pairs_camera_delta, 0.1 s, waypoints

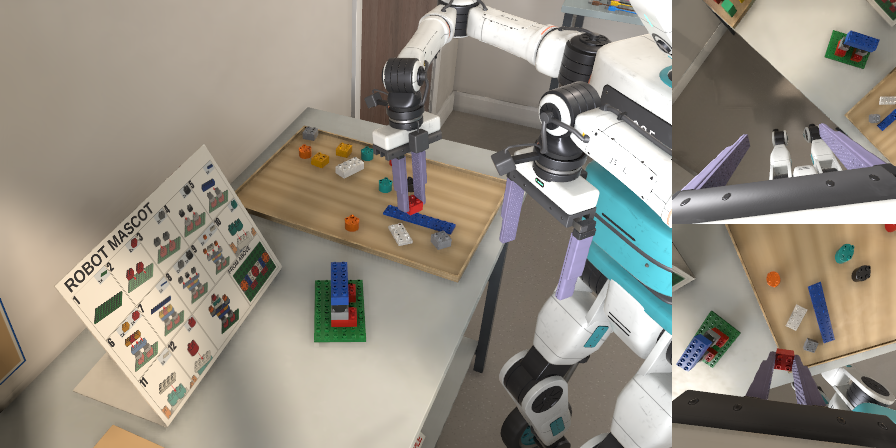R 149 -45 1428, 11 86 51, 83 -36 43, 31. L 299 55 1085, 0 78 63, -42 -57 71, 128. Base. Camera 1001, 0 -78 -63

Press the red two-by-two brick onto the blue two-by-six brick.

R: position x=-68 y=+41 z=-65 rotation rx=-0.2 ry=+10.3 rz=+9.0 grip=-30 | L: position x=+0 y=+0 z=+0 rotation rx=+0.1 ry=+0.0 rz=+0.0 | base forward=+0 left=+0 turn_left=+0.0
